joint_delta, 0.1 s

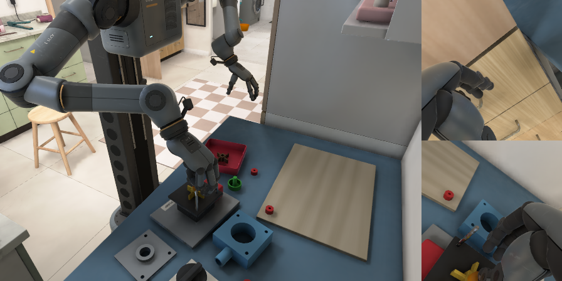R joints -15 61 -4 122 31 -61 45, 483 -409 110, 0 0 -100, 97 -22 0, 19, tips 16 30 123, 25 66 124, 6 65 125, -13 40 67. L joints 14 92 -52 141 -162 53 -97, 342 237 46, 1 0 -100, -100 0 -1, 96, tips 17 13 122, 29 -106 123, 6 -107 125, -18 -107 121. Torso joints 768. Camera 728 -861 580, -36 75 -56, 90 44 1

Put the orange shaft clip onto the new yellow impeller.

R497494494493492507501505t503495502i500501500m500500500r500500500 L505497501498508504494500 T499
